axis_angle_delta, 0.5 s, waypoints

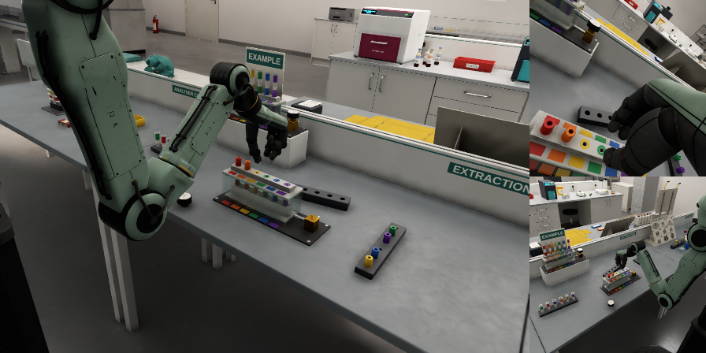R 542 91 180, 5 2 -100, 100 -1 5, 23, tips 19 35 149, 31 77 150, 8 77 150, -13 49 79. Base. Camera -92 -591 587, 61 65 -45, 75 -66 5

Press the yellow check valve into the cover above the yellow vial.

position: 1.3 -18.4 -2.1; rotation: -0.02 0.07 -1.00 22.8; gripper: 2.3; thumb: 0.0 0.0 0.0; index: 0.0 0.0 0.0; middle: 0.0 0.0 0.0; ring: 0.0 0.0 0.1
base: 0.0 0.0 0.0
